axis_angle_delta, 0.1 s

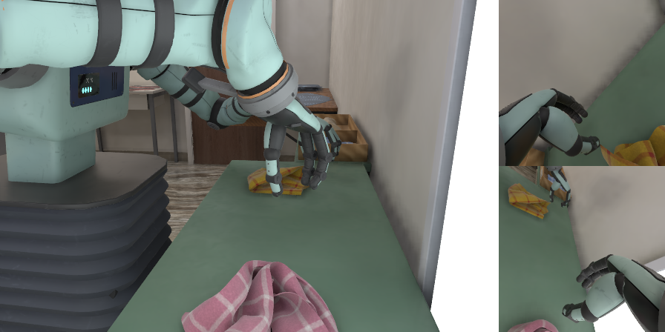R 474 -226 142, -1 0 -100, 70 71 -1, 39, tips 13 14 105, 18 65 105, 4 65 105. L 520 162 67, 19 -1 -98, -98 6 -19, 33, tips 12 -16 104, 18 -62 105, 3 -62 105. Base. Camera 489 -668 297, -15 95 -29, 99 15 -1

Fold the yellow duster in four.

right position: 0.0 0.0 0.0; thumb: 0.0 -0.1 0.0; index: 0.0 0.0 0.0; middle: 0.0 0.1 0.0
left position: -0.2 0.0 0.8; rotation: 0.07 0.22 -0.97 5.1; gripper: 3.3; thumb: 0.0 0.0 0.0; index: 0.0 0.0 0.0; middle: 0.0 0.0 0.0
base: 0.0 0.0 0.0
